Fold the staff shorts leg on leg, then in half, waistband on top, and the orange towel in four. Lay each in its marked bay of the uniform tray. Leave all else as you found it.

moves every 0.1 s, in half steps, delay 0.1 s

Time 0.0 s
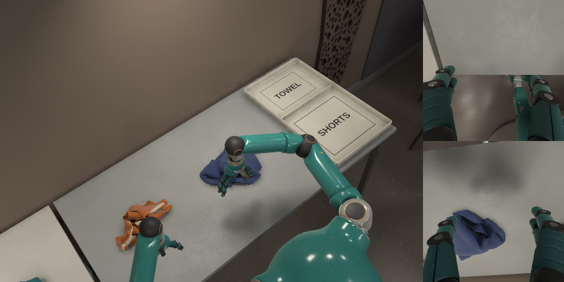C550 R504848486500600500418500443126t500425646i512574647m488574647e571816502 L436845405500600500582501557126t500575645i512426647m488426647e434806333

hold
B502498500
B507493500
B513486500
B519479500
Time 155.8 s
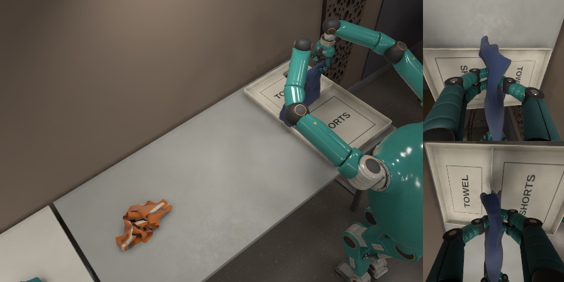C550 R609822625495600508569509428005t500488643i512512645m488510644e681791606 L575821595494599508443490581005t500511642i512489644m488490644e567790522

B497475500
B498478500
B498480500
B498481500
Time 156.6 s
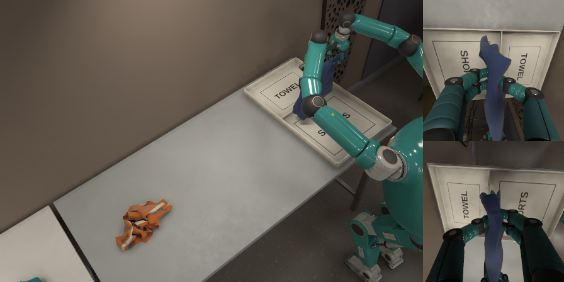C550 R625822634495600508569509428005t500488643i512512645m488510644e696791614 L591821604494599508443490581005t500511642i512489644m488490644e582790531

B499491500
B499493500
B500495500
B500496500
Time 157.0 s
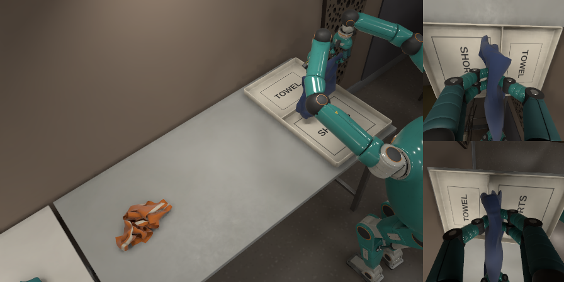C550 R628822636495600508569509428005t500488643i512512645m488510644e699791616 L594821606494599508443490581005t500511642i512489644m488490644e585790532

hold
hold
hold
hold
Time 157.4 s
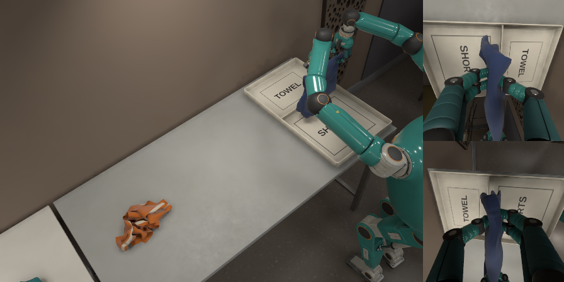C550 R628822636495600508569509428005t500488643i512512645m488510644e699791616 L594821606494599508443490581005t500511642i512489644m488490644e586790533

hold
hold
hold
hold
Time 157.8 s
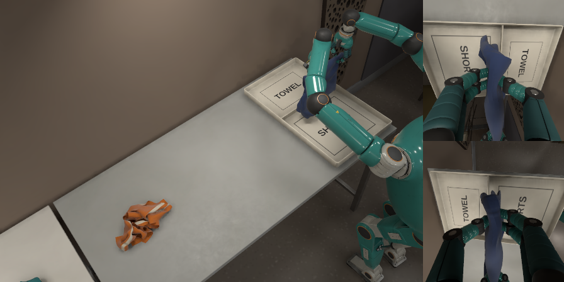C550 R628822636495600508569509428005t500488643i512512645m488510644e699791616 L594821606494599508443490581005t500511642i512489644m488490644e586790533

hold
hold
hold
hold
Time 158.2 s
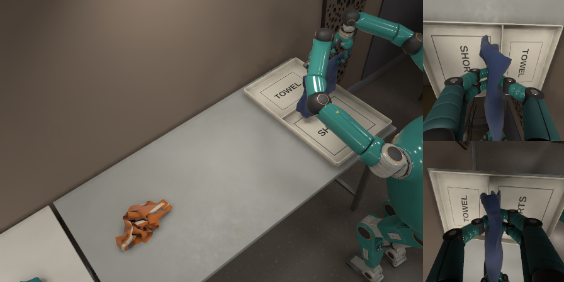C550 R628822636495600508569509428005t500488643i512512645m488510644e699791616 L594821606494599508442490581005t500511642i512489644m488490644e586790533

R497510505 L497510505
R494522511 L494522511
R492536512 L492536512
R494542508 L494542511
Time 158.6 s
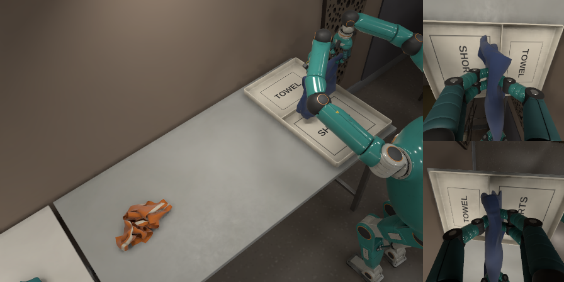C550 R627825638495600508569509428005t500488643i512512645m488510644e698793617 L594825608494600508442490581005t500511642i512489644m488490644e585792534

R498546501501500502500 L500546503501500502500
R506544495503500503500 L506546495
R512544487503500503500 L511544485501500502500
R517540480503500503500 L516542478504500502500
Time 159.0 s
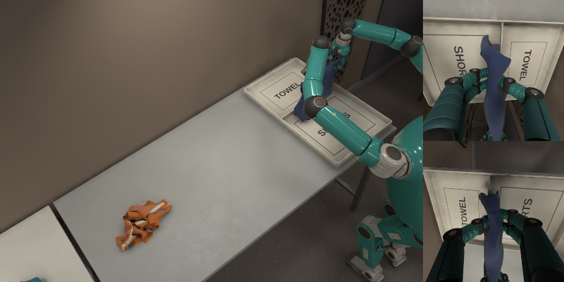C550 R628835638494599509569511429005t500488643i512512645m488510644e703799621 L594835608494599509443489581005t500511642i512489644m488490644e582797532

R517538477503500503500 L516538475504500502500
R519538476503500503500e531512518 L519536473504500502500
R520538474503500503500 L522536473
R523534472503500503500 L522534473503500503500
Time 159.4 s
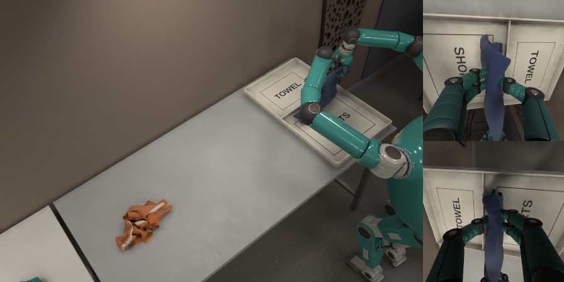C550 R632845632491599513569515429005t500488643i512512645m488510644e710802625 L598844602492599512443485581005t500511642i512489644m488490644e577800526

R522534470501500502500 L522534470503500503500
R522530470503500503500t500521489 L523532469504500502500
R523532469503500503500 L523532469t500480490
R523532469503500503500 L522532470503500500500
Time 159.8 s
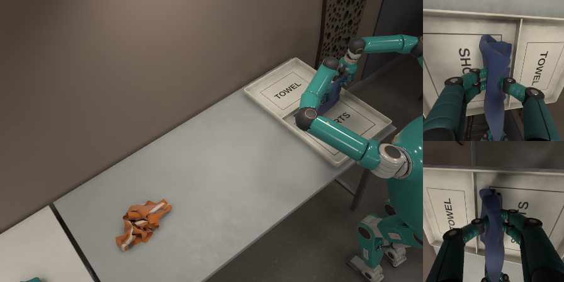C550 R636851627489598515568518429005t500488643i512512645m488510644e716806628 L602851597489598515443482580005t500511642i512489644m488490644e574802522

R523532472i500482492m500484493 L522532470504500502500
R523532472503500500500 L522532470i500516493m500516493
R522532470 L523532469501500502500
R522532470501500502500 L523532469
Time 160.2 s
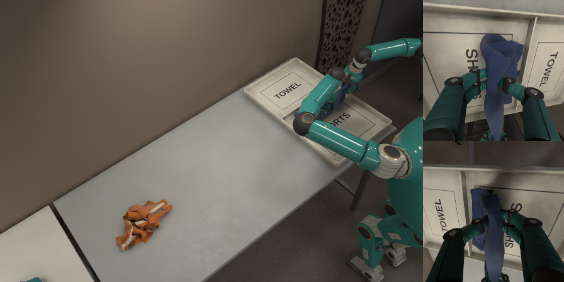C550 R641859620488598517568520430005t500488643i512512645m488510644e720809630 L607858590488598517443479580005t500511643i512489644m488490644e571805519

R523534472501500502500e518506505 L522532470501500502500
R523534472501500502500e515508505 L522532470e495506491
R522530470501500502500e511510504 L523530469501500502500
R523530469501500502500 L523528469
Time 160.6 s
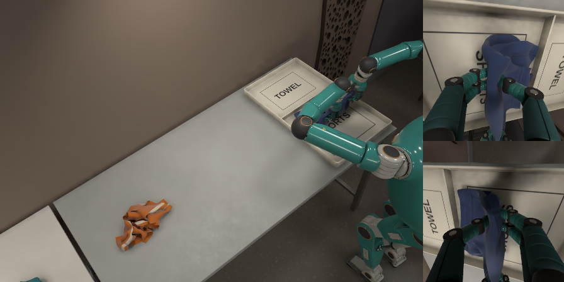C550 R646866614487597518568522430005t500488643i512511645m488509644e723811631 L612865584487597518443478579005t500511643i512489644m488490644e570807517

R523532469501498502500 L523530469503500500500
R523534469 L523534469
R523530469501500502500 L523532469
R523530469 L523528469
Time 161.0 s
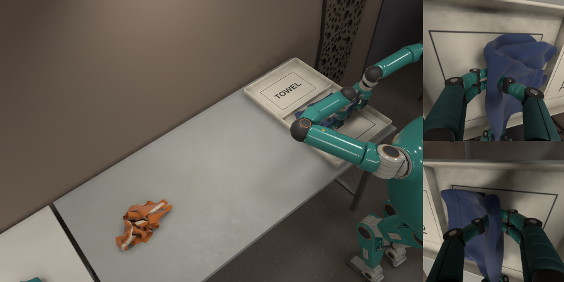C550 R651873607486597519568524430005t500488643i512511645m488509644e724815631 L617872577486597520444476579005t500511643i512489644m488490644e569810516

R523530469 L525528468
R523528469 L525528468
R525528468 L525528468
R525526468 L525528468
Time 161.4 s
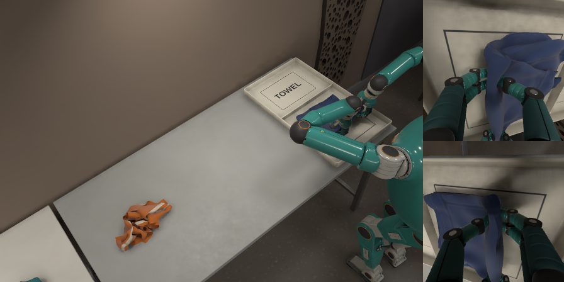C550 R656879600485597520567524430005t500488643i512511645m488509644e725818632 L622878571486597520444475579005t500511643i512489644m488490645e569813517

R522524473 L522524470
R519520476 L517518474
R513514481 L513514481
R509510486 L511510485
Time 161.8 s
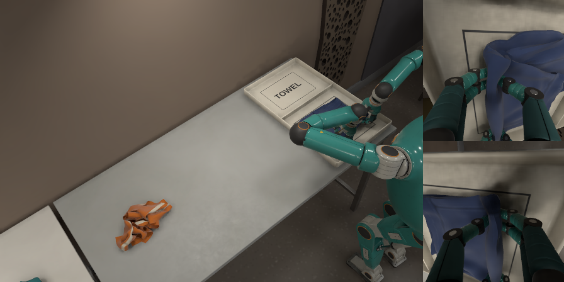C550 R660884595485597520567525430005t500488643i512511645m488509644e724821632 L626883565486597520444475579005t500511643i512489644m488490645e569816518

R508506493
R503502497
hold
hold
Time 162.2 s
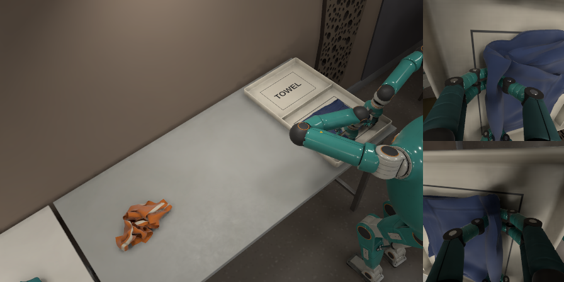C550 R661885593485597520568524430005t500488643i512511645m488509644e724822632 L627884564486597520444475579005t500511643i512489645m488490645e569817518

Rt500519490i500484493m500486494 Lt500482491i500515494m500515494
Rt500509496i500494497m500496498 Lt500492497i500505498m500505498
R502498499t500493502i500507501m500509502 L502498499t500507502i500492501m500492501
Rt500492502i500508501m500510502 Lt500509503i500491502m500491502
R502498499t500482502i500517501m500519502 L500498500t500519502i500482501m500482501
R500498500t500490502i500508501m500510501 L500498500t500512502i500492501m500491501
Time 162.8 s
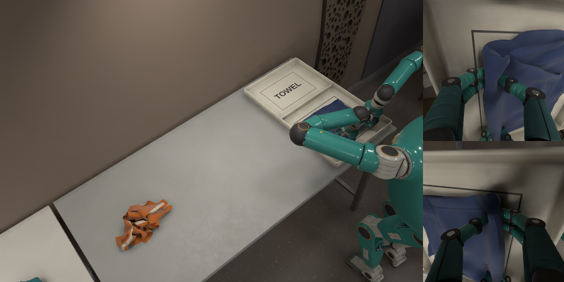C550 R661884593485597520568524430023t500480645i512520646m488520646e724821632 L627884563486597520444476579023t500520645i512480646m488480647e570817518

R500496500t500485500i500511500m500511500 L500496500t500513500i500490500m500489500e500490500
Rt500487500i500512500m500512500 Lt500513500i500488500m500488500
Lt500510500i500488500
Rt500495500
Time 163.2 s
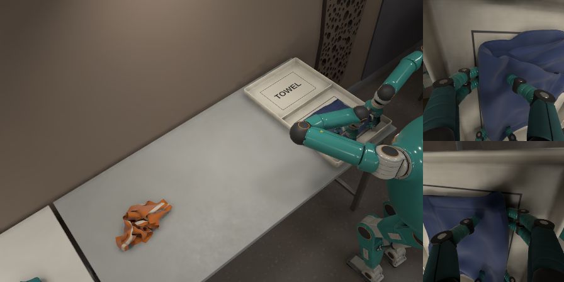C550 R661884593485597520568524430055t500463646i512535647m488535647e724821632 L627883563486597520444475579055t500537646i512465646m488465647e570816519

hold
hold
R503488495499500498500t500498500i500502500m500502500 L502488496499500498500t500502500i500498500m500497500
R506476492496500495500t500496500i500504500m500504500 L503476492495500497500t500504500i500496500m500496500
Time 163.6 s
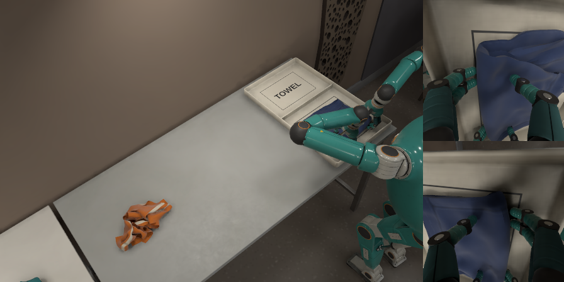C550 R662883593486597519568524430058t500462646i512537647m488537647e724821632 L628883563486597520444476579058t500538646i512463646m488463647e569815518

R506464492492502494500i500504500 L503464492490502495500m500496500
R505456496491504492500 L502458496490502495500
R504452505492508494500 L495454497492500494500
R504454510492512497500 L486454499493500495500
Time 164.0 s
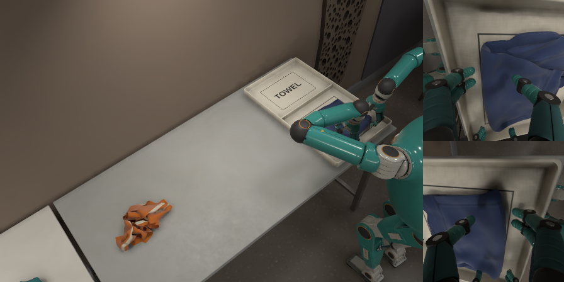C550 R663874592491599514566517427065t500459646i512540647m488540647e725815632 L628874561491599513443484581065t500541646i512460646m488460647e569810516

R506456513492514497500e518468500 L480456502495500497500
R509456519493514498500 L477460501495500497500
R509458522493514498500 L473460503493502495500
R508460525493516495500e514490498 L470460502493508495500e495478470
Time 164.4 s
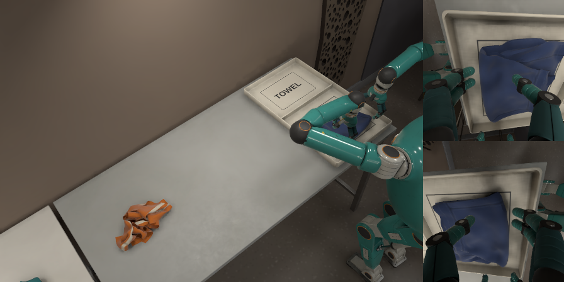C550 R665864595493599509558511420065t500458646i512540647m488540647e730809632 L623865561494599509444489582065t500541646i512460646m488460647e568805510

R508462527493520495500e520480498 L469462504495514497500
R508466530493522495500 L466466506493518498500
R508468533493520495500 L464470508492520497500
R506470537495520497500 L461470510495520497500
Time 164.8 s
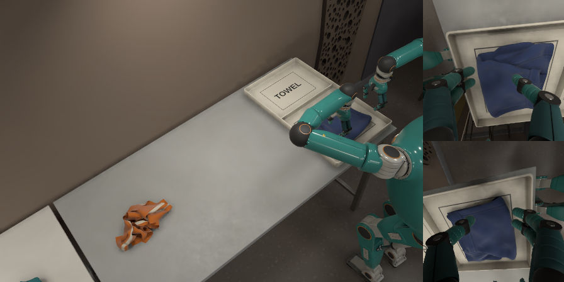C550 R667857602498600504546505411065t500458646i512540647m488540647e735806631 L616857562498600504454495589065t500541646i512460646m488460647e567802505

R506476534495518497500 L464478508495518497500
R505482530496514498500 L468482507496516498500
R503488521497510500500 L477488507497512500500
R503492516499508498500 L483492505497506500500
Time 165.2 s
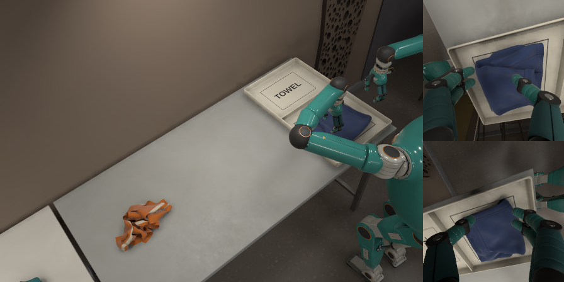C550 R668852608499600501536501407065t500458646i512540647m488540647e738804631 L609852564500600501465499594065t500541646i512460646m488460647e566802502

R502496509499504498500
R500498503
L500500500
L500500500500502500500
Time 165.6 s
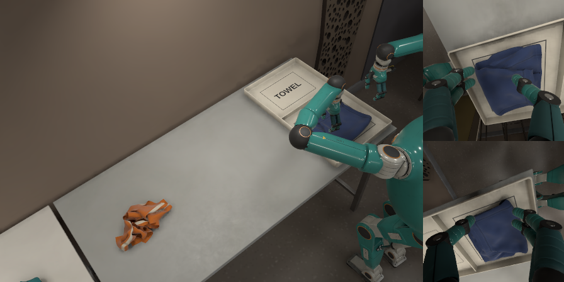C550 R668852609500600500534500406065t500458646i512540647m488540647e738804631 L608852564500600500466500594065t500541646i512460646m488460647e566802502

hold
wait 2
B500501500
B500502500
B500504500
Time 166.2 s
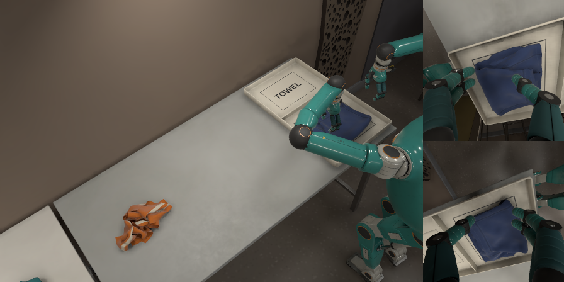C550 R668852609500600500534500406065t500458646i512540647m488540647e738804631 L608852564500600500467500594065t500541646i512460646m488460647e566802502

B500505500
B500506500
B500508500
B501510500
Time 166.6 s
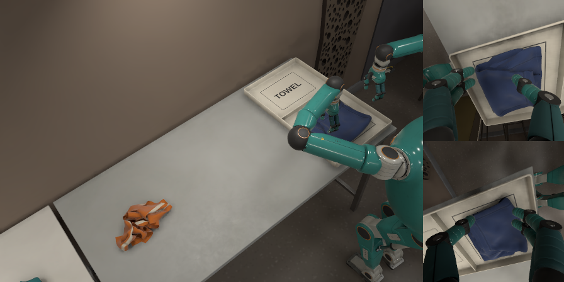C550 R666852608500600500534500406065t500458646i512540647m488540647e736804629 L606852562500600500467500594065t500541646i512460646m488460647e564802501

B501511500
B500512500
B500513500
B500515500
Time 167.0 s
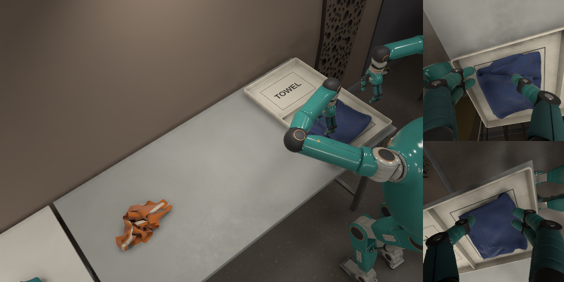C550 R661852604500600500534500406065t500458646i512540647m488540647e731804627 L601852559500600500467500594065t500541646i512460646m488460647e559802498

B501517500
B501518500
B501519500
B500520500
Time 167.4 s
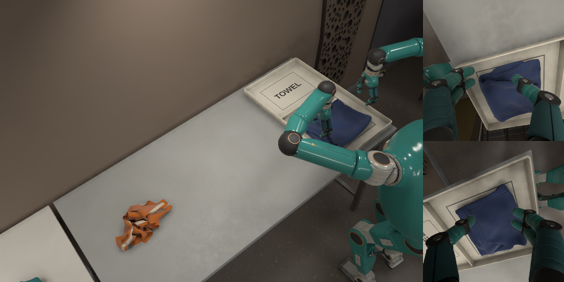C550 R654852600500600500534500406065t500458646i512540647m488540647e725804622 L595852555500600500467500594065t500541646i512460646m488460647e553802494

B500521500
B501523500
B501524500
B501525500
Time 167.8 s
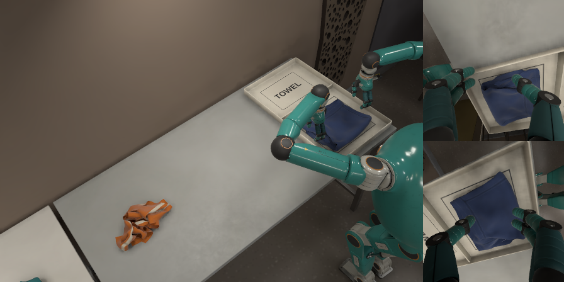C550 R646852595500600500534500406065t500458646i512540647m488540647e717804617 L587852550500600500467500594065t500541646i512460646m488460647e545802488

B501526500
B501528500
B501529501
B501530501
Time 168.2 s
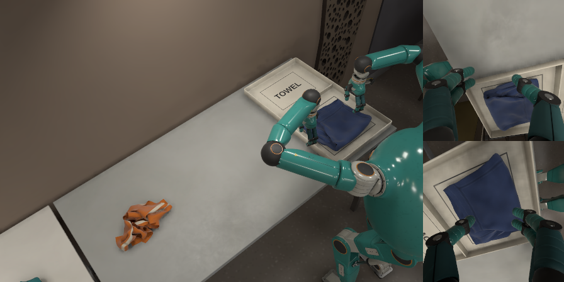C550 R638852589500600500534500406065t500458646i512540647m488540647e706804610 L578852544500600500467500594065t500541646i512460646m488460647e535802481

B501530500
B501531500
B501532500
B501534500
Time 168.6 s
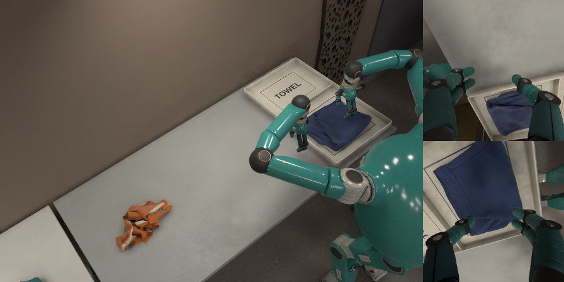C550 R626852582500600500534500406065t500458646i512540647m488540647e695804603 L567852536500600500467500594065t500541646i512460646m488460647e523802474

B501535500
B501535500
B501535500
B501536500
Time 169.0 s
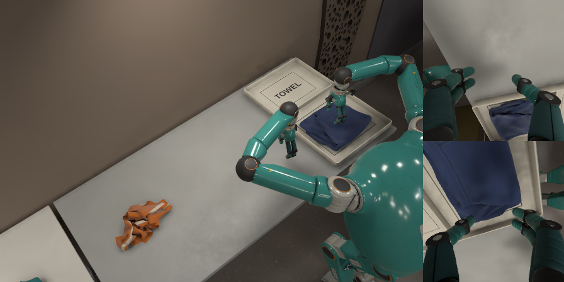C550 R612852572500600500534500406065t500458646i512540647m488540647e682804594 L552852527500600500467500594065t500541646i512460646m488460647e510802465

B501537500
B501538500
B501539500
B501539500
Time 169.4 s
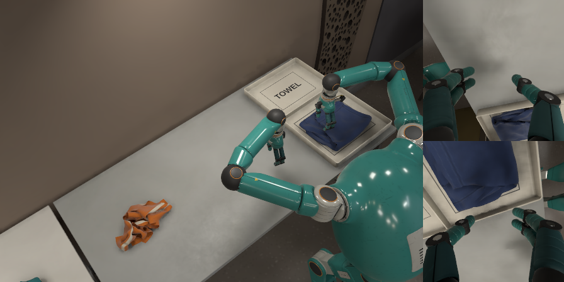C550 R600852564500600500534500406065t500458646i512540647m488540647e669804585 L540852519500600500467500594065t500541646i512460646m488460647e497802456

B501539500
B501540500
B501540501
B501540501
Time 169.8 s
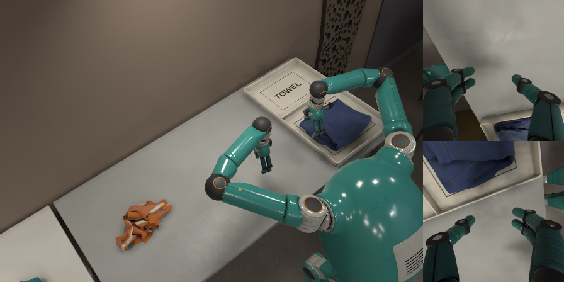C550 R586852554500600500534500406065t500458646i512540647m488540647e654804575 L526852509500600500467500594065t500541646i512460646m488460647e482802446

B502541500
B502541500
B501541500
B501541500
